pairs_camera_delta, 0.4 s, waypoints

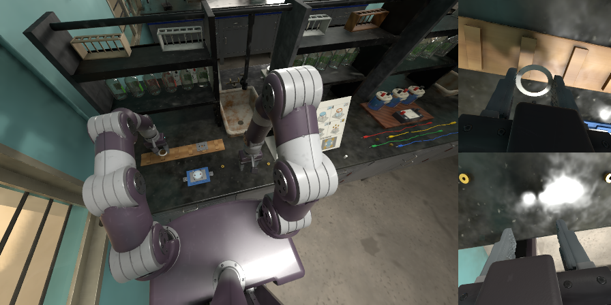R 91 65 745, 0 53 85, 97 -21 13, 58. L -370 -6 848, 0 54 84, 97 -21 13, 49. Base. Camera 778, 0 -54 -84

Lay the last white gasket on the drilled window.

R: position x=+1 y=+0 z=+0 rotation rx=+0.0 ry=-0.1 rz=+0.0 | L: position x=+141 y=+71 z=-46 rotation rx=-0.7 ry=-0.2 rz=+0.2 grip=-4 | base forward=+0 left=+0 turn_left=+0.0
